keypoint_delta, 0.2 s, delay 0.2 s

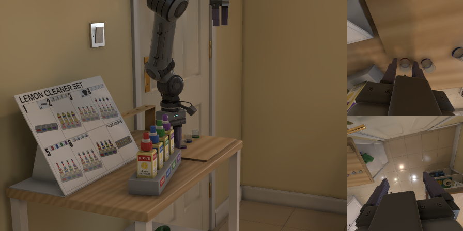R 203 96 2367, 0 100 0, 43 0 90, 94. L -15 476 1735, 0 100 0, 75 0 66, 42. Base. Camera 505, 0 21 98, 100 1 0

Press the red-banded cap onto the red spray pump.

R500500500 L500500501483501484517501514 B500500500
